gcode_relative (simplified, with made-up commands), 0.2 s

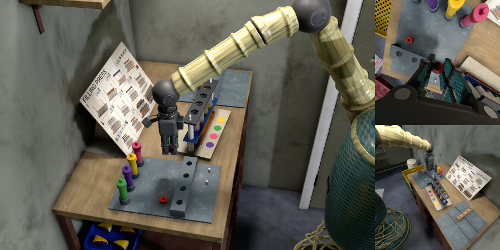R 742 48 161, 1 1 -100, 17 -99 0, 22. Camera 405 997 1140, 21 -72 -66, -97 -25 -3

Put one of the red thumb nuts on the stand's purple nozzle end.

G91 G1 X-4.4 Y-15.0 Z21.6 A0.0 B0.0 C0.0 S18.5
